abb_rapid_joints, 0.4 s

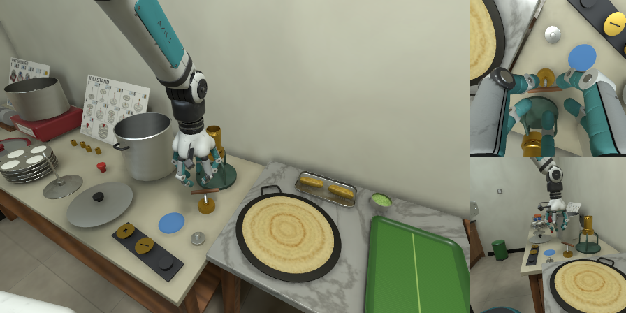R joints 9 35 109 0 36 -60, 562 -77 959, 0 0 -100, 64 77 0, 47, tips 0 -31 146, 30 -10 146, 18 25 146, -18 26 146, -30 -9 147. Torso joints 779. Base. Camera 104 -274 1383, 79 16 -59, 20 -98 0
MoveAbsJ [8.9,35.0,108.6,0.3,36.1,-59.6], vmax, fine, tool0;
g_MoveTo 46.7;
Set_thumb [0.0,-31.0,146.4];
Set_index [29.9,-9.6,146.4];
Set_middle [18.5,25.5,146.2];
Set_ring [-18.4,25.6,146.2];
Set_little [-30.0,-9.4,146.6];
Set_torso [779.0];
Set_base [0.0,0.0,0.0];

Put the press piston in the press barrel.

MoveAbsJ [10.6,40.5,116.7,0.3,22.9,-75.6], vmax, fine, tool0;
g_MoveTo 47.0;
Set_thumb [0.0,-31.5,146.5];
Set_index [30.2,-9.6,146.4];
Set_middle [18.4,25.9,146.4];
Set_ring [-18.7,26.1,146.2];
Set_little [-30.4,-9.5,146.6];
